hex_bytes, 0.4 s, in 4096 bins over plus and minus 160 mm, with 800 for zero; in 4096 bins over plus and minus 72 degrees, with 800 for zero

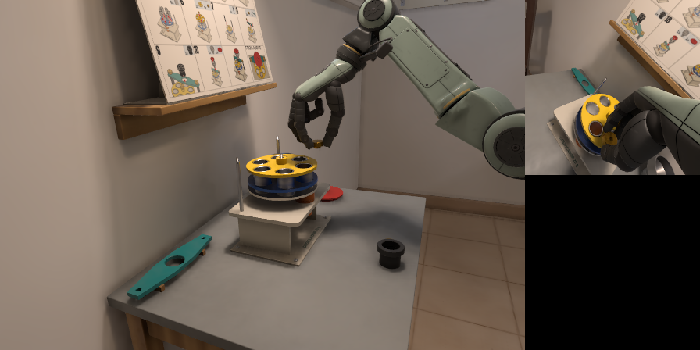R 107 172 718, 0 100 0, -100 0 8, 18, tips 19 36 148, 31 73 150, 7 74 149, -14 51 67. Camera 397, -2 32 95, 100 6 0

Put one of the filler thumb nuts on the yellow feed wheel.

81BB2E7F57FD8047F5F82800800800800800800800800800800800800
